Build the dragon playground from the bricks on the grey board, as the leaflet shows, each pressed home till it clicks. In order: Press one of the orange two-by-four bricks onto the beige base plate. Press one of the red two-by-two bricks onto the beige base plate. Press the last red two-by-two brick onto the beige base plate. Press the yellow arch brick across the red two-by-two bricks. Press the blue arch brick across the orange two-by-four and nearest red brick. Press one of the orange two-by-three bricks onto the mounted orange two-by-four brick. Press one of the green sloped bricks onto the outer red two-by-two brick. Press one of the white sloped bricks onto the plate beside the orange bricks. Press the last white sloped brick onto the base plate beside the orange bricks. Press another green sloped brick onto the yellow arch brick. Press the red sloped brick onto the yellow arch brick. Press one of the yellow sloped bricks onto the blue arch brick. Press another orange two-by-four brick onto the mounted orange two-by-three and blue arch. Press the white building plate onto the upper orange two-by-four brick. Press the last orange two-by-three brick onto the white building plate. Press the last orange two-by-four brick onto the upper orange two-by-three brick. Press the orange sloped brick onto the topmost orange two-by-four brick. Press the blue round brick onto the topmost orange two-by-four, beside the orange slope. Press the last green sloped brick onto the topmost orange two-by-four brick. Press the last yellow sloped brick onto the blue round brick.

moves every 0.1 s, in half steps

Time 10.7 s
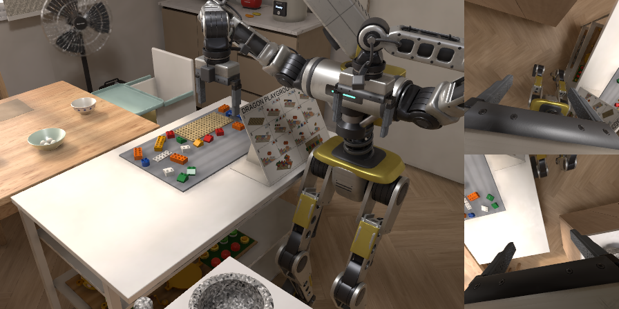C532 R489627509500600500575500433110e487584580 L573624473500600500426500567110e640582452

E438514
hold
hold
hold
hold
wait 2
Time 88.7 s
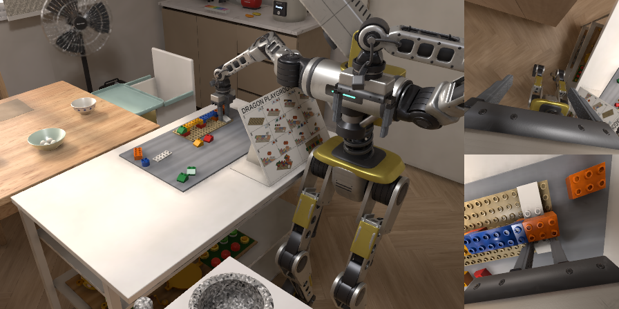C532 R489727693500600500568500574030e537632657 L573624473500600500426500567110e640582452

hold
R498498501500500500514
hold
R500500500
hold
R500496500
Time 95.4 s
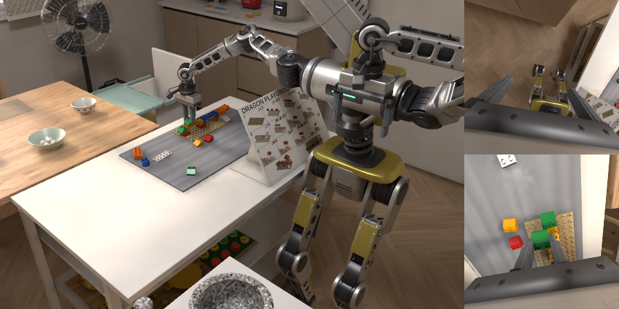C532 R454713661500600500426500567030e516623651 L573624473500600500426500567110e640582452

R499514542
R500514524
R500508509
hold
hold
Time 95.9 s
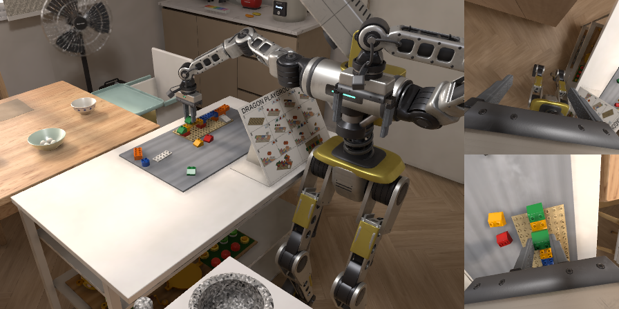C532 R454715667500600500426500567030e515625650 L573624473500600500426500567110e640582452

hold
R500506500
R500510500500502500500
R501508502
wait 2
R498500501
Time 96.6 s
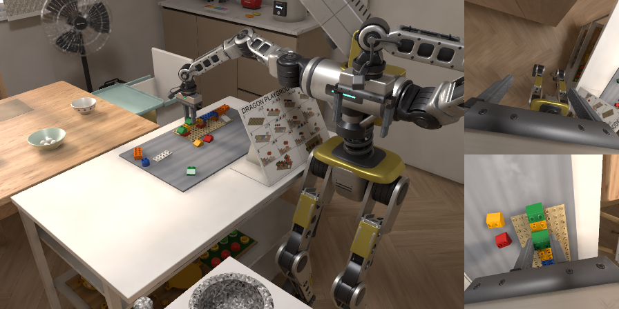C532 R454716667500600500427500568030e515626650 L573624473500600500426500567110e640582452

R499500498
R500500496
R501502497
R501504502
R501512502
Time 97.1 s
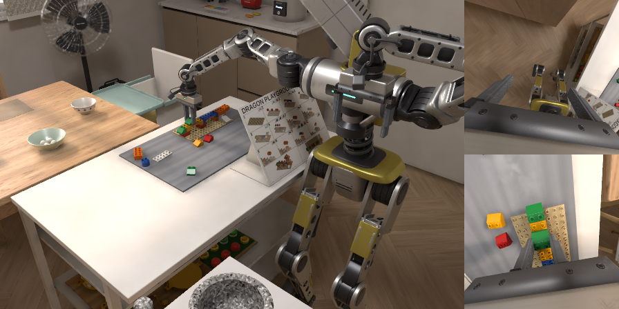C532 R454717667499600500427500568030e515626650 L573624473500600500426500567110e640582452

R501520502
R501522502
R501522502
R501512502
R501502502
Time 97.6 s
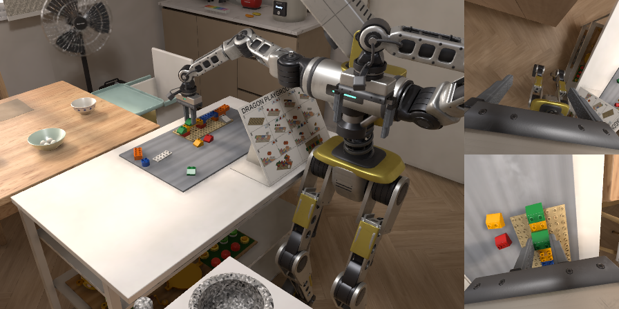C532 R454717667500600500427500568030e514627650 L573624473500600500426500567110e640582452

R501498502
hold
hold
hold
R500500500500500500514
hold
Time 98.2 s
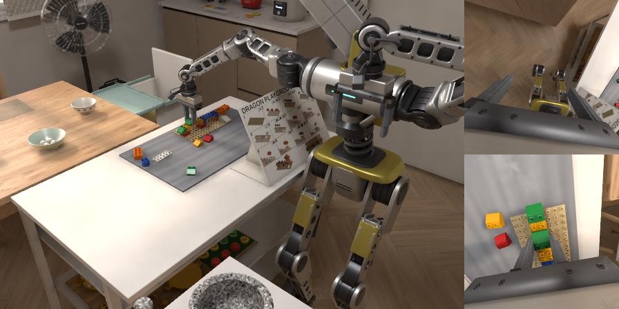C532 R454717667500600500427500568032e514626650 L572624473500600500426500567110e640582452

hold
hold
R500496500
R502474499
R507452495
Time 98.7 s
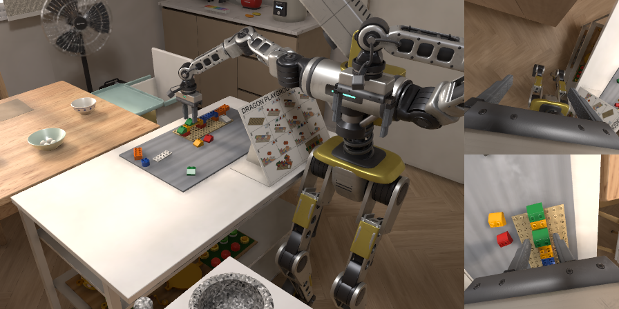C532 R454713667499600500427500568044e515625650 L572624473500600500426500567110e640582452

R531452475499494498500e546466515
R554468454499490498500e563464518
R569500443500484500500e559470515
R570532441500482500500e546482510
R559550450500484500500
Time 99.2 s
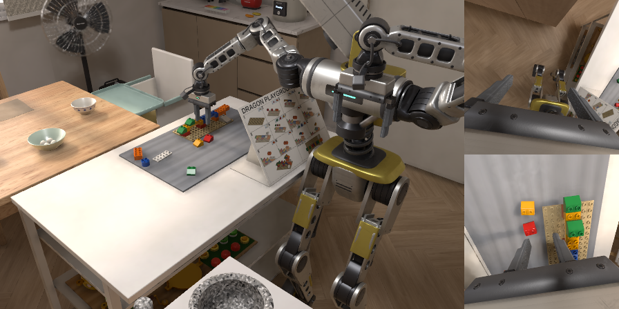C532 R470712654500600501419499558044e529617654 L573624473500600500426500567110e640582452

R541550464498490501500
R524544481499494498500
R509538491499498498500
R501522497
hold
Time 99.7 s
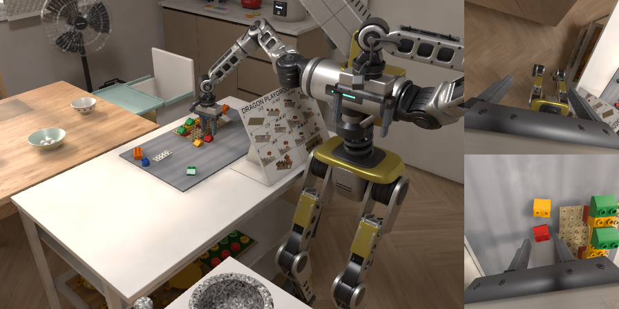C532 R474722650500600500417500556044e528618654 L573624473500600500426500567110e640582452

R500500500
hold
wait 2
R498510501
R497520499500502500500
R497526499
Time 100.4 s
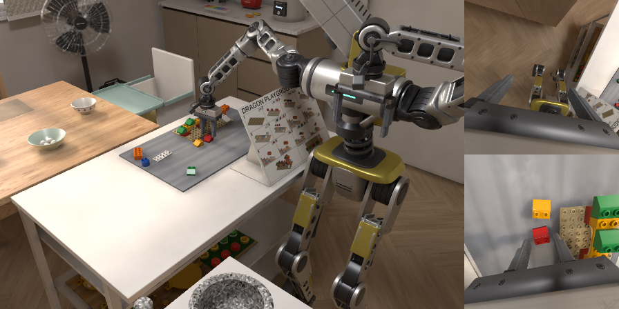C532 R474724650500600500417500556044e526620654 L572624473500600500426500567110e640582452

R500526500
R500520500
R500512500
R500506500
hold
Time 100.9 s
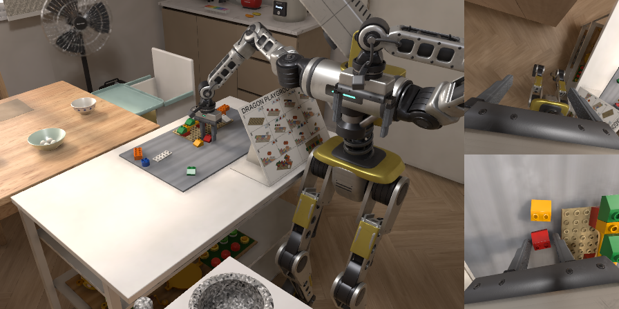C532 R474728651500600500417500556044e524622653 L573624473500600500426500567110e640582452

hold
hold
R500500500500500500460
R500500500500500500460
R500500500500500500469
hold
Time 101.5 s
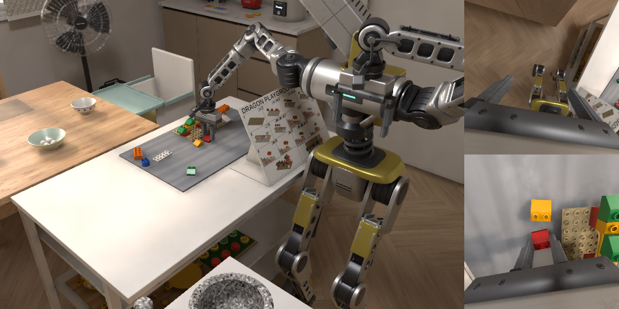C532 R474728650500600500417500556030e524622653 L573624473500600500426500567110e640582452

R499486503
R496460511500502500500e522488505
R487436530500506500500e529486507
R475424557500512500500
R466424576500516500500
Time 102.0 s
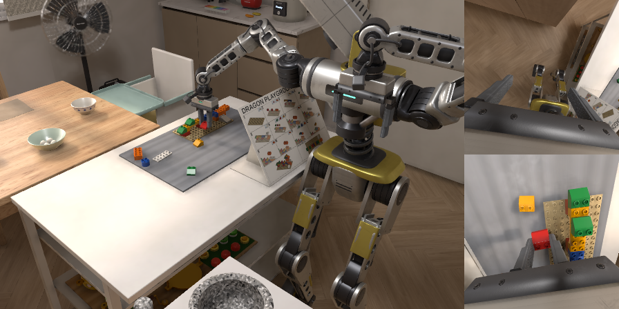C532 R470714659500600500421500561030e529619654 L573624473500600500426500567110e640582452

R462432587500516500500
R464460582500514500500
R470504561500508500500
R480536539
R490544517
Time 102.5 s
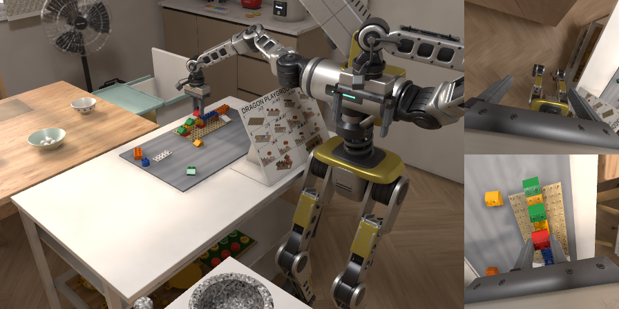C532 R462712676500600499426501568030e523623653 L572624473500600500426500567110e640582452

R497534503
hold
hold
hold
R501506502500502500500e503508501
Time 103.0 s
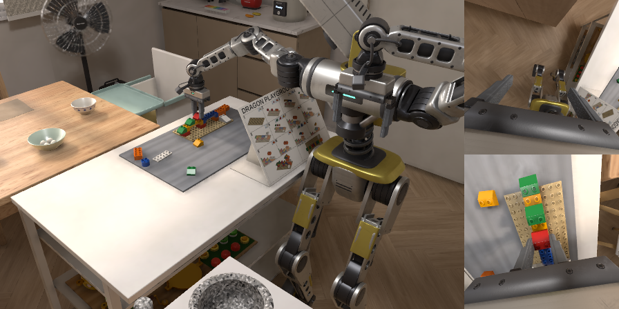C532 R462715676500600500426500568030e521625653 L573624473500600500426500567110e640582452

R501512502e503514501
R500510500e500508500
R498502496
R501500497
R503500501
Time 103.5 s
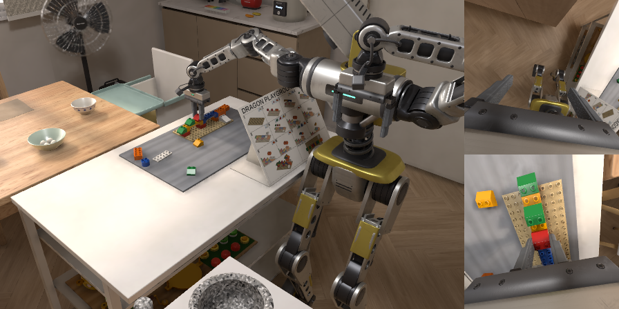C532 R462716676500600500427500568030e521627653 L572624473500600500426500567110e640582452

R502500504
R498500505
R498502501
R501504497
R501512497
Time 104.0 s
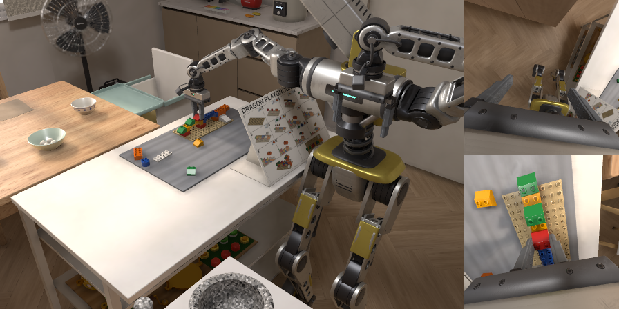C532 R462717676500600500427500568030e521627653 L573624473500600500426500567110e640582452

R499520498
R499524498
R499522498500500500500
R499512498
R499502498
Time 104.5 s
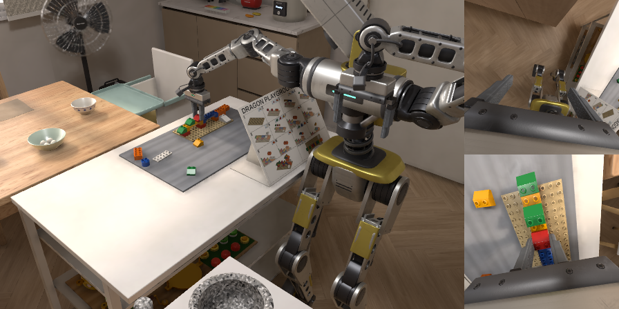C532 R462717676500600500427500568030e520627653 L573624473500600500426500567110e640582452

R499500498
hold
hold
hold
R500500500500500500514
hold
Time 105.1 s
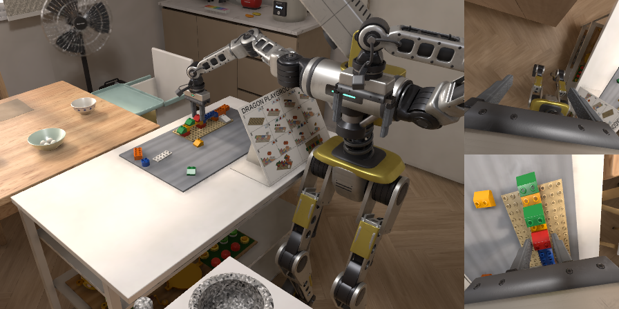C532 R462717676500600500427500568044e521627653 L573624473500600500426500567110e640582452

hold
hold
R502496499
R501474497
R501454493
R502450466500502500500
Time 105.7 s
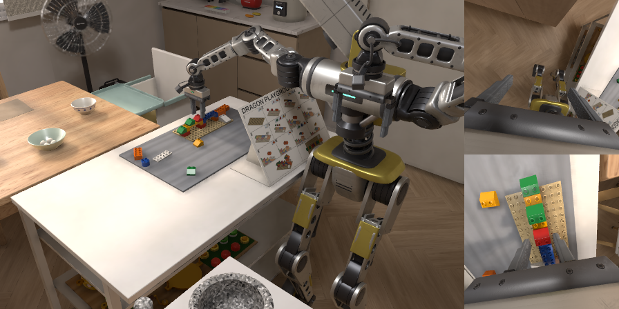C532 R462712675500600500427500568044e522624653 L572624473500600500426500567110e640582452

R504460435500506500500
R505486412500508500500e513470501
R505514404500510500500e499486498
R503532403498512501500
R504540411498510501500
